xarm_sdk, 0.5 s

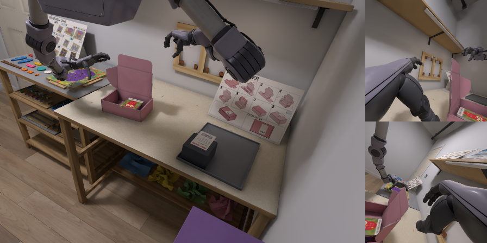R 312 -173 370, 23 45 -86, 41 76 50, 47, tips 15 15 124, 23 77 125, 5 78 125, -11 40 66, -27 38 59. L 362 261 160, -6 -92 -38, -72 30 -62, 96, tips 15 37 107, 29 -132 105, 5 -133 105, -19 -133 101, -45 -125 82. Base. Camera -660 -503 676, 80 19 -56, 30 -95 12
right.set_servo_cartesian([311.8, -173.2, 369.6, 149.8, -0.2, 152.1])
right.set_gripper_position(417)
right.move_thumb(14.8, 15.5, 124.4)
right.move_index(23.2, 77.4, 125.3)
right.move_middle(5.0, 77.8, 125.0)
right.move_ring(-11.3, 40.3, 65.6)
right.move_little(-27.1, 37.6, 59.2)
left.set_servo_cartesian([361.7, 260.7, 159.6, -121.6, -43.0, -160.8])
left.set_gripper_position(850)
left.move_thumb(15.1, 37.4, 107.1)
left.move_index(29.0, -132.3, 104.8)
left.move_middle(5.0, -133.3, 105.0)
left.move_ring(-18.9, -132.8, 101.4)
left.move_little(-44.9, -124.9, 81.9)
base.move(0.0, 0.0, 0.0)

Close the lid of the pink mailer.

right.set_servo_cartesian([286.0, -166.1, 339.7, 148.0, -0.3, 155.2])
right.set_gripper_position(291)
right.move_thumb(14.8, 24.8, 124.4)
right.move_index(23.2, 72.4, 125.3)
right.move_middle(5.0, 69.6, 125.0)
right.move_ring(-11.5, 40.2, 65.1)
right.move_little(-27.3, 37.6, 59.3)
left.set_servo_cartesian([362.0, 260.7, 159.8, -121.4, -42.9, -160.9])
left.set_gripper_position(848)
left.move_thumb(15.2, 37.9, 107.1)
left.move_index(29.5, -132.4, 104.8)
left.move_middle(5.0, -133.0, 105.2)
left.move_ring(-19.2, -132.8, 101.4)
left.move_little(-45.1, -125.2, 81.8)
